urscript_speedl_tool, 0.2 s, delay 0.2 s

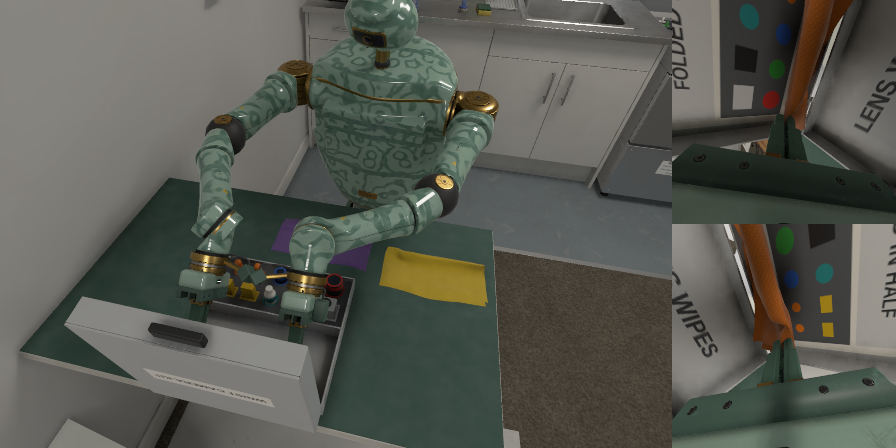R -245 668 407, -17 67 -72, -15 -74 -65, 2. L -66 667 361, -16 66 -73, 15 75 64, 2. Base. Camera 798, 1 69 73, 100 -1 0

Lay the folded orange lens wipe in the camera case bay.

speedl(in_tool([0.000, -0.092, -0.003, 0.37, -0.01, -0.01]), a=5) # right
rq_move(251) # right
speedl(in_tool([-0.001, 0.094, 0.001, -0.40, -0.01, 0.02]), a=5) # left
rq_move(255) # left
set_base([0.000, 0.000, 0.00])
